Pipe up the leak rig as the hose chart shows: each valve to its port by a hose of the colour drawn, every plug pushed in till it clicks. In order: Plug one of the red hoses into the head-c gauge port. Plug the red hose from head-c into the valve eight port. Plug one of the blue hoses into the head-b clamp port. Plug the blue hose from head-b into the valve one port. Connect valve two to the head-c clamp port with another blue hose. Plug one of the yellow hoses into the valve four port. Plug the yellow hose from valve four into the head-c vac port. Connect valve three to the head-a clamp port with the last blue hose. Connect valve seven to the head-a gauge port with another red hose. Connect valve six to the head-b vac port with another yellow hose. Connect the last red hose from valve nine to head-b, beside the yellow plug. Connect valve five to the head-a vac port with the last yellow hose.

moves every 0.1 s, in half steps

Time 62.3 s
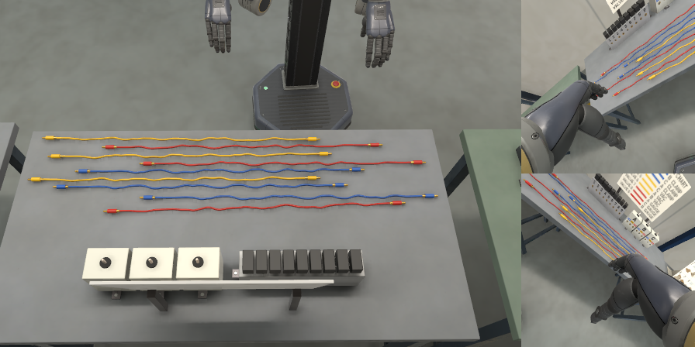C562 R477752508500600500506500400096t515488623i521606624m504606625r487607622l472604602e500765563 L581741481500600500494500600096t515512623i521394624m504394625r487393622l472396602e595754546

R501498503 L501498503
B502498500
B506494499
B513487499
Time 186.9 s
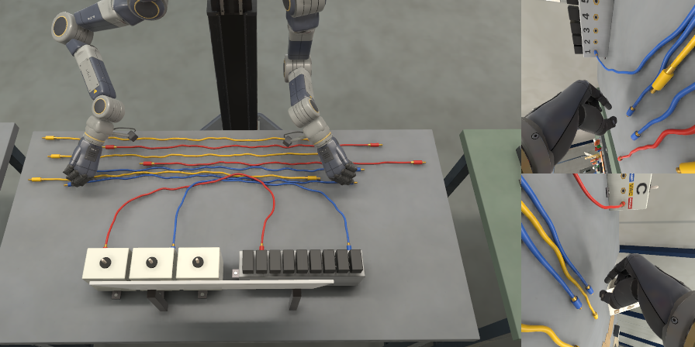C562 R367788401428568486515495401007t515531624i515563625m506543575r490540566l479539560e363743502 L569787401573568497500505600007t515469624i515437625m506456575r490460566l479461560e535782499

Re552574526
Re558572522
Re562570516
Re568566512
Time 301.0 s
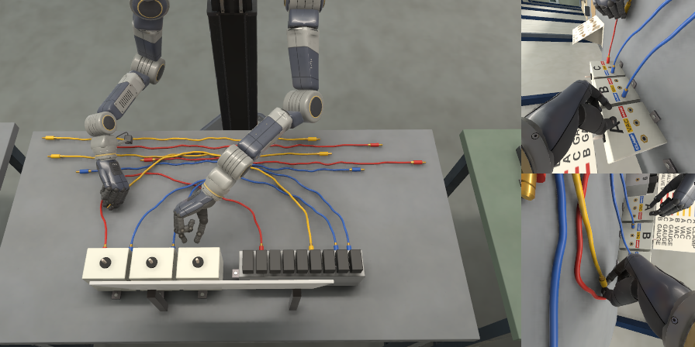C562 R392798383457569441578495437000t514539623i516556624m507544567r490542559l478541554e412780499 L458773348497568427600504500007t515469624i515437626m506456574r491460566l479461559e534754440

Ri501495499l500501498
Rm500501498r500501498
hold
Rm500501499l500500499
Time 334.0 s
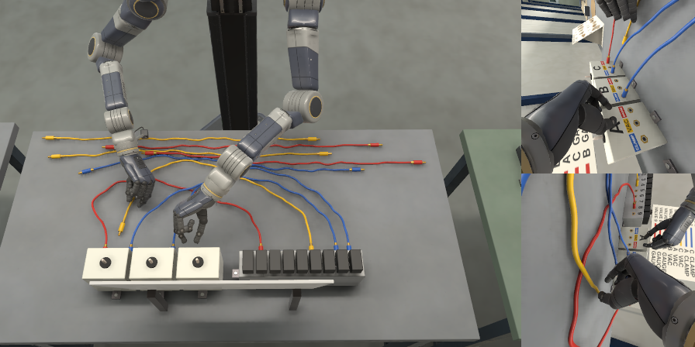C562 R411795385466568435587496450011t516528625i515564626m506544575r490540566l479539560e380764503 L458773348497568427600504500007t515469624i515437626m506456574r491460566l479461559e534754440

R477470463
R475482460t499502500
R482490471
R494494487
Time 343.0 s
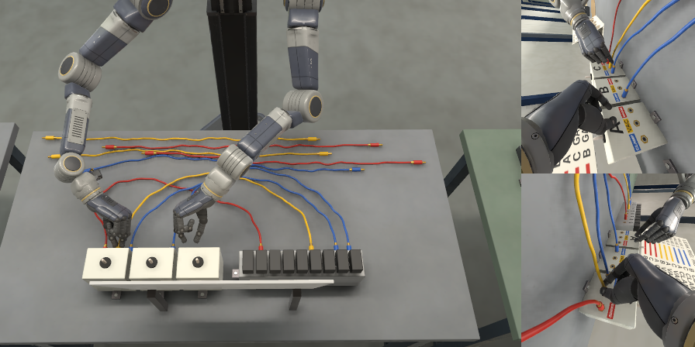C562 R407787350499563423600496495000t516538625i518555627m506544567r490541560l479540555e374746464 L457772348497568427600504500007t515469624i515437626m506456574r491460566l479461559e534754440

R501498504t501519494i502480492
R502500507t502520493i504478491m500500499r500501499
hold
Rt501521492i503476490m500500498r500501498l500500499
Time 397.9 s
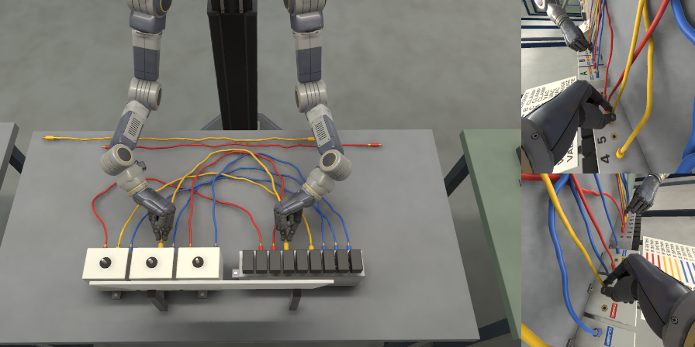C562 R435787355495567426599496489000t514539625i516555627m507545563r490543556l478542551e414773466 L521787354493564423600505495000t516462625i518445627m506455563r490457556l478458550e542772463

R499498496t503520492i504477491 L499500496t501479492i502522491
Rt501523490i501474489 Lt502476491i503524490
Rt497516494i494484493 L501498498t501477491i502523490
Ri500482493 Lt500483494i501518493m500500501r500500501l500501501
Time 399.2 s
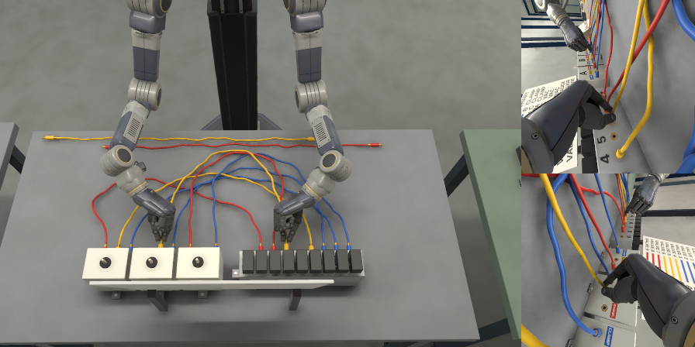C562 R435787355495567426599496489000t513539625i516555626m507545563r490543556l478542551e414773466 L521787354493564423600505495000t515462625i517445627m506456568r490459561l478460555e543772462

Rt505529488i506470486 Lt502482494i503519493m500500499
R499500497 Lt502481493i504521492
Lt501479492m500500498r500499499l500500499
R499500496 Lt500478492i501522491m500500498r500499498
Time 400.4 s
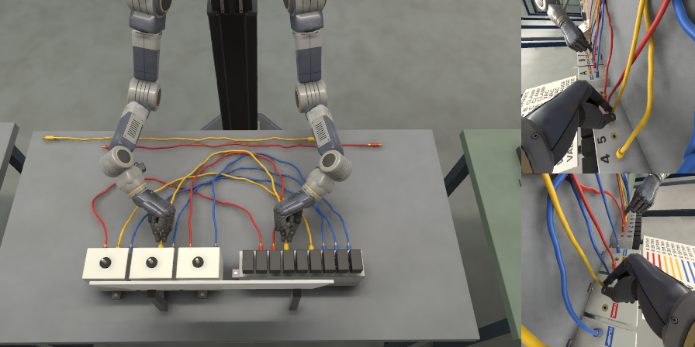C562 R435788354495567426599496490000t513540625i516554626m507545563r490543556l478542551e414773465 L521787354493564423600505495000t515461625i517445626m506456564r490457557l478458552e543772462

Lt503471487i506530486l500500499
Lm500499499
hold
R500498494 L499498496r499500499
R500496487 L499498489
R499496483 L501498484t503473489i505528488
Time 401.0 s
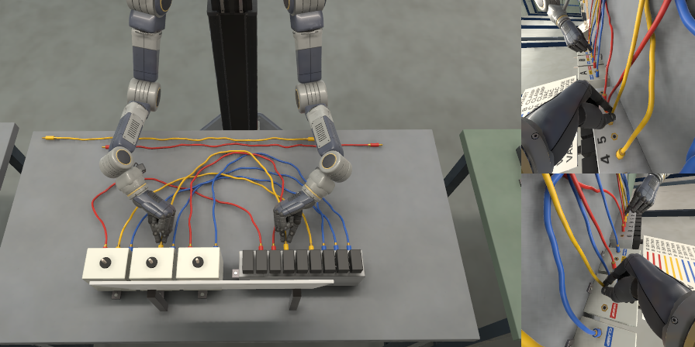C562 R435787354495567426599496490000t513540625i516554626m507545563r490543556l478542551e414772465 L520787354493564423600505495000t515461625i516445626m506455563r490457556l478458551e543771462

R498498480 L503496480t502479492i504522491
R497498478 L501496479t502485495i503517494m500501502r500500501l501500501
R497496476t504524490i504475489 L501498477t501489496i502512496m500501503r500501503l501501502
R498500487t504520492i504478491m500500501r500499501l500500501 L501500485i501513496m500501504r500501504l501501503
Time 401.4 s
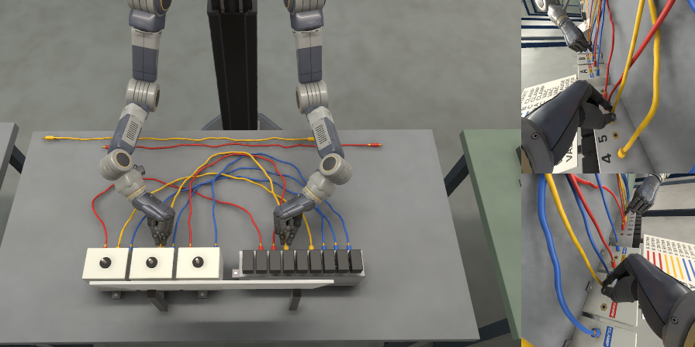C562 R435787352495567426599496490000t514539625i517554626m507545563r490543556l478542551e414771462 L520787351493564424600505495000t516462625i518444627m506456565r490458558l479459553e543770459

R498500499t502514495i502484494m500499502r500499502l501499502 L502500501m500501504r500501504l500501503
R497500501t502511497i501488496m500499504r500499503l501499503 L503502505t500489497
R499500497t502512496i502487495m500499504r500499503 Lm500500502l500501502
Rt503514496i503485495l500499502
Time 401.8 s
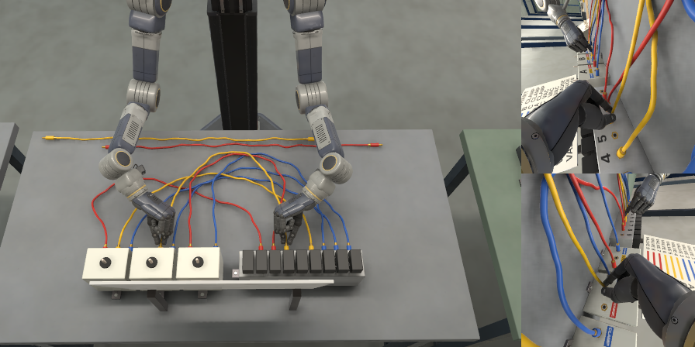C562 R435787353495567426599496490000t513539625i516555626m507544567r490542559l479541554e414772464 L521787352493564423600505495000t515462625i516445626m506456569r490459561l478460556e543771461

R499498497t503515495i503484494 Ll501500501
Rt503516495i503483494 Lt501488496i502513496
Rt502517494i502482493 Lt501487496i502514496
R500500500t502518494i502481493 Lt501485495i502515495l500500499
Rt502519493i501479492m500500499r500500499l501501499 Lt502484495i503516494m500500499r500500499
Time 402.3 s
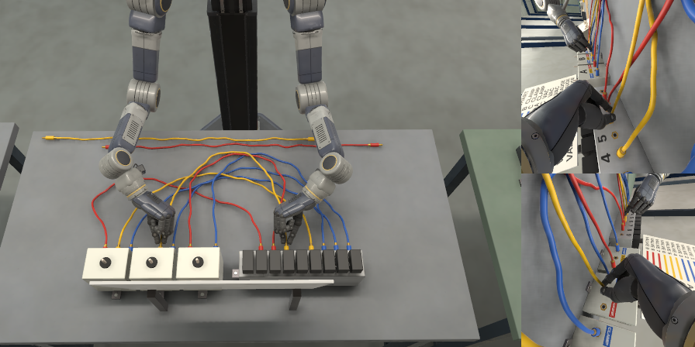C562 R435787353495567425599496489000t515538625i520554627m507544567r490541560l478540555e414772464 L521787352493564423600505495000t515462625i516445627m506456569r490459561l478460556e543771461

Rt502521492i501478491 Lt502483495i503518494
Lt501489497i502513496
R499498502t502523491i502477490m500500499r500501499l500500499 Li502513496
Rt503524490i503476489 Lm500500501r500500501
Rt504525490i505475489m500501498r500501499 Lt501488496i502514495
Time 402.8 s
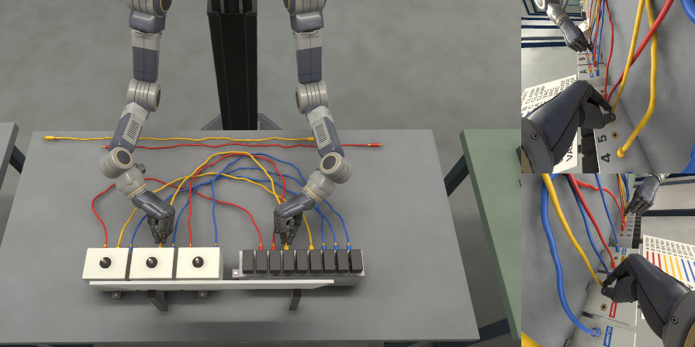C562 R435787353495567426599496489000t513539625i516554626m507544566r490542559l479541553e414772464 L521787352493564423600505495000t515461625i516445627m506456568r490459561l478460555e543771461

Rt504526489i505473488r499500499l500501499 Li502513496
Ri504473488 Lt501490497i502513496
Rt503517493i503482492m500499502r500499501l501500501 Lt501494498i501508498m500500501r500501501l501500502
Rt502503498i500498498m500499507r501498504l501498503 Lt500502499i500499499m500500504r500500502
R501500498t501494499i498509500m500498508r500498507l501498506 Lt500506499i499491500m500500505r500500502l500500502
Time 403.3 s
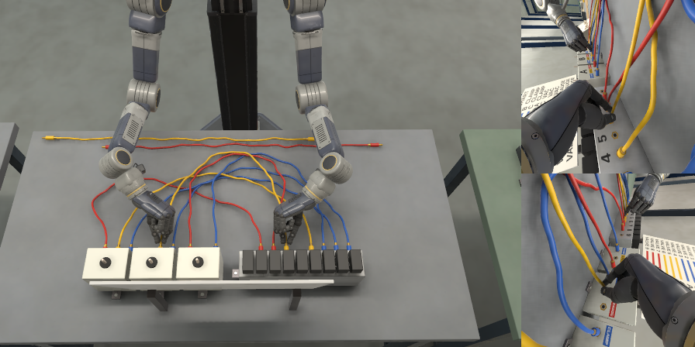C562 R435787353495567426599496489000t514539625i518555626m507544567r490541559l479541554e414772464 L521787352493564423600505495000t515462625i516445626m506456571r490459562l479460557e543771461

Rt501492500i497507499m500500507 Lt501506499i499489500r500500502l500500502
Rt501492500i498507499r500500504l500500504 Lt500505499i499492498r500500502
Rt500496500i499502499l500500502 Lt500502500i500499499r500500502l500500502
Rt500499500
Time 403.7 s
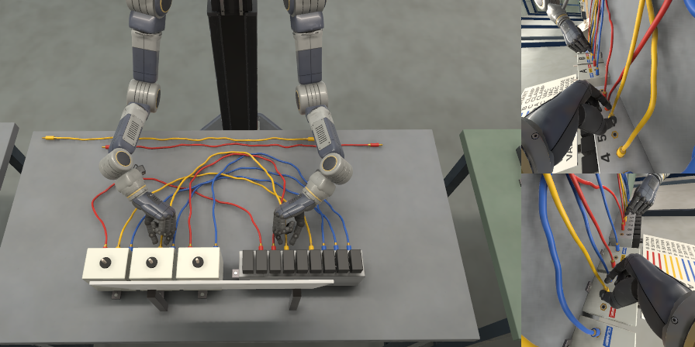C562 R435787352495566425599496489007t515531624i515562625m507544574r490540566l479539559e414772464 L521787352494564423600505495007t515468624i515437625m506456574r490459565l478460559e543771461

R499496504t500501500 L499496504r500501501
R499490504 L500488506
R497480508500502500500 L502476513
R495464522500510500500 L511460529
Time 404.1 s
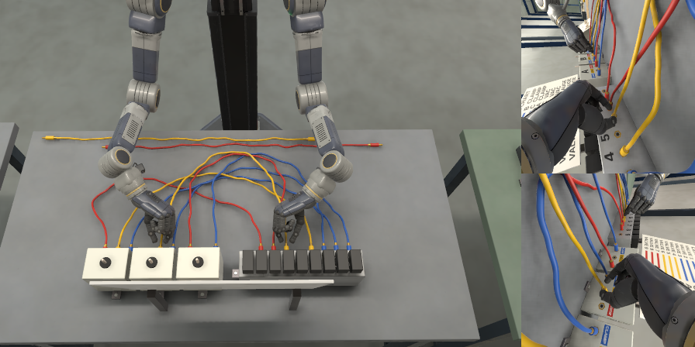C562 R435785353495567426599496489006t515532624i515562625m507544574r490540566l479539560e414772464 L521784353494563423600505495006t515468624i515438626m506456574r490460566l478460560e543771461

R491454539500518500500 L523452546
R482458559500524500500 L542460565500494500500
R475470570500530500500 L554476577502486501500
R470486570500532500500 L559490581502476501500
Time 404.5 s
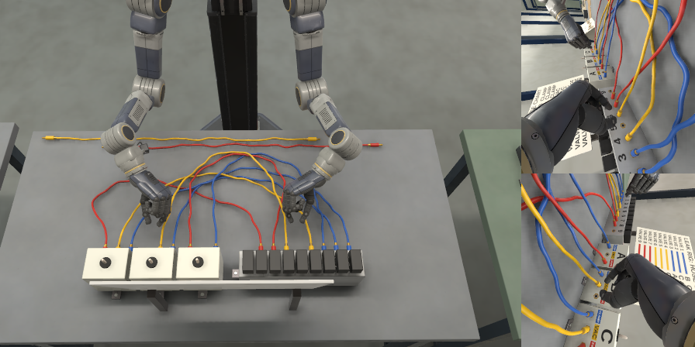C562 R431777364482566428596496472006t515532624i515562625m507544574r490540566l479539560e417777474 L529776366497564423600504500006t515468624i515438626m506456574r490460566l478460560e543775469

R470496566500532500500 L559500577502468501500
R472500560502532501500 L556504571502464501500
R472502558503532499500 L552502566502464501500
R473502556500532500500 L549502561502464501500
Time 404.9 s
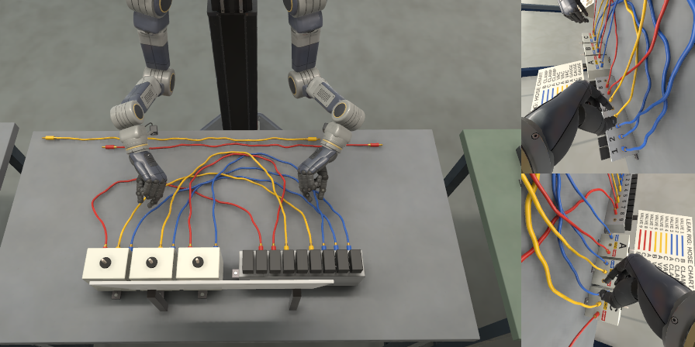C562 R425776376467567433588496452006t515532624i515562625m507544574r490540566l479539560e423780487 L541777380514564425597505522006t515468624i515438626m506456574r490460566l478460560e539780486

R473502554500532500500 L546502558502464501500
R475502555500532500500 L544502557502464501500
R473502554500532500500 L542502556502464501500
R473502554502532501500 L541502554502464501500
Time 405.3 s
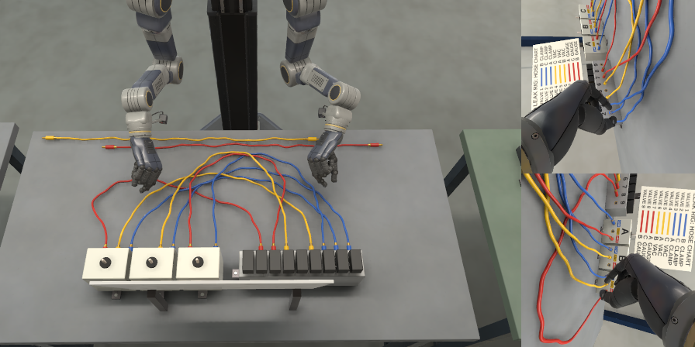C562 R417777390451567444572495431006t515532624i515562625m507544574r490540566l479539560e428781500 L553777394535566433586505550006t515468624i515438626m506456574r490460566l478460560e533781499

R473502554502532501500 L542502552500464500500
R473504554500532500500 L544504552500464500500
R473506556500532500500 L543506554502464501500
R472508560502532501500 L543508554502464501500
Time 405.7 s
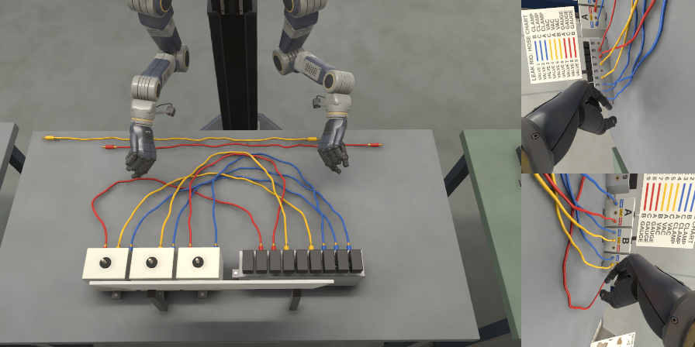C562 R411778402439568458553495415006t515532624i515562625m507544574r490540566l479539560e432780511 L563778406551566446569505572006t515468624i515438626m506456574r490460566l478460560e527780510

R469510561500532500500 L544512552502464501500
R466514565500532500500 L545516555502464501500
R465518568502530501500 L548518558502464501500
R463524572502528501500 L551520561502464501500
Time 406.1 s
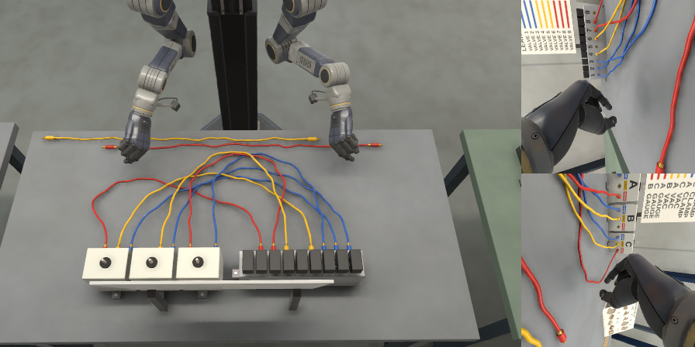C562 R404781417431568474532496405006t515532624i515562625m507544574r490540566l479539560e438776524 L573782418563568462548505588006t515468624i515438626m506456574r490460566l478460560e521777520

R461526573500524500500 L551524561500466500500
R465526568 L550526559500470500500
R470522559 L545524555502474501500
R480516542 L531516540502482501500
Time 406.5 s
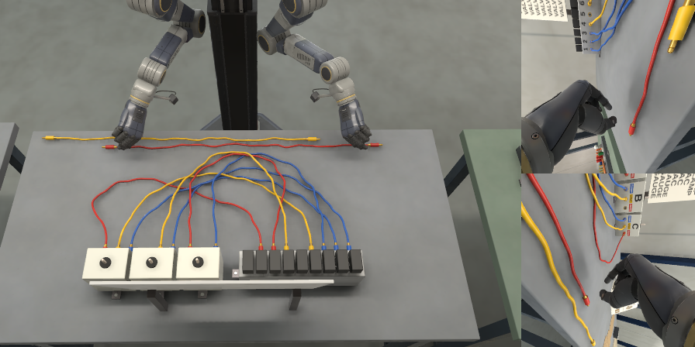C562 R397786430429568481522496402006t515532624i515562625m507544574r490540566l479539560e445767539 L583787430569568476528505596006t515468624i515438626m506456574r490460566l478460560e515773526

R487510525 L520510523
R492506510 L509504509500496500500
L501500503500498500500
R500500500
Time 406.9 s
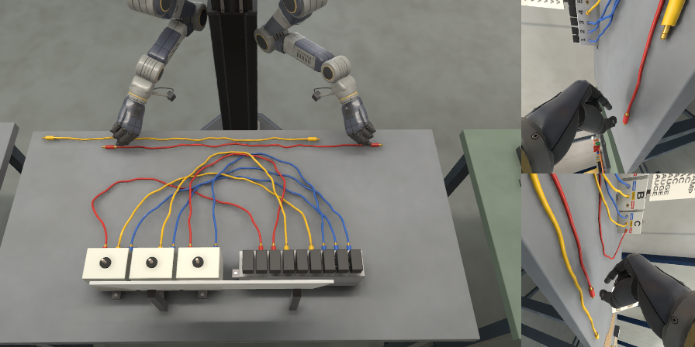C562 R394788435429568481522496403006t515532624i515562625m507544574r490540566l479539560e446764542 L587788434570568481522504597006t515468624i515438626m506456574r490460566l478460560e513773527

hold
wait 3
R500500500
R501502498
hold
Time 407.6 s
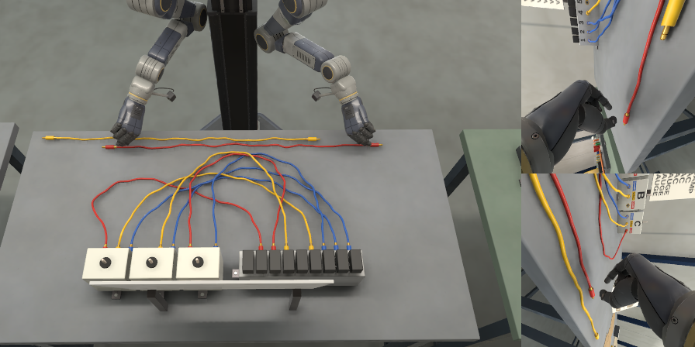C562 R394788435429568481522496403006t515532624i515562625m507544574r490540566l479539560e446765542 L587788434570568481522504597006t515468624i515438626m506456574r490460566l478460560e513772527

L500500500
hold
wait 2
Le512500508
Le522498518
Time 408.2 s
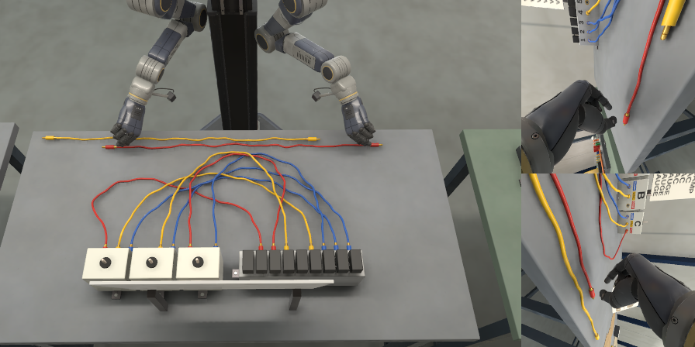C562 R394789435429568481522496403006t515532624i515562625m507544574r490540566l479539560e446765542 L587788434570568481522504597006t515468624i515438626m506456574r490460566l478460560e514773528

Le525498519
Le523496518
R497502501 L499502502e520496517
R496510501 L499510502
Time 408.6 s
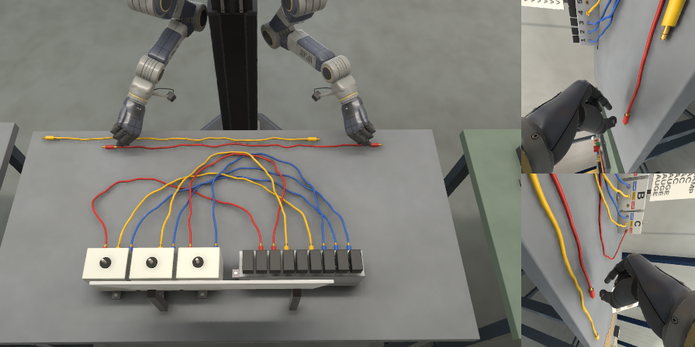C562 R394789435429568481522496403006t515532624i515562625m507544574r490540566l479539560e446765542 L587789434570568481522504597006t515468624i515438626m506456574r490460566l478460560e519772532

R494520500500498500500 L499520502501502498500
R491528501501494498500 L499530504
R491534501501494498500 L501534504500502500500
R496534501 L499532502
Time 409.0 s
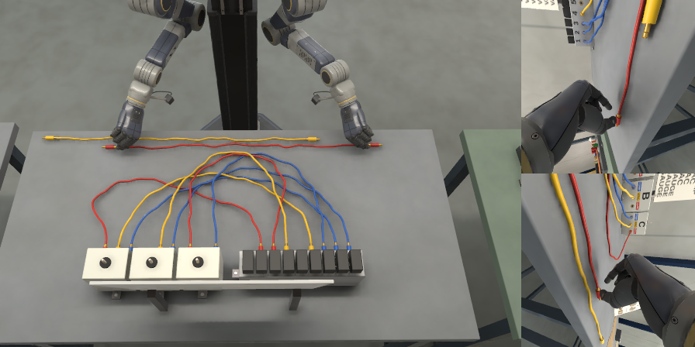C562 R393794434430569479525496403006t515532624i515562625m507544574r490540566l479539560e444765543 L587795435571568480523504597006t515468624i515438626m506456574r490460566l478460560e519771534

R500528500 L500526500
R500518500 L500518500
R499510502 L499510502
R499508502i500501500 L499508502
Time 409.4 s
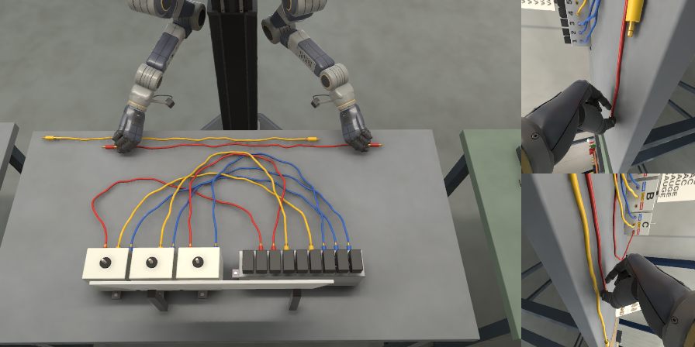C562 R393798434430568479525496403005t513532624i515562625m507544574r490540566l479539560e444764543 L587798435571568480523504597006t513468624i515438626m506456574r490460566l478460560e519770535

Rt503504499i501496499m500500499l500500499 Lt502500500
Rt503510498i502491498m500500497r500500497l500500497 Lt503500500
Rt503515495i502486495
Rt503512496i502487496m500500497r500500497
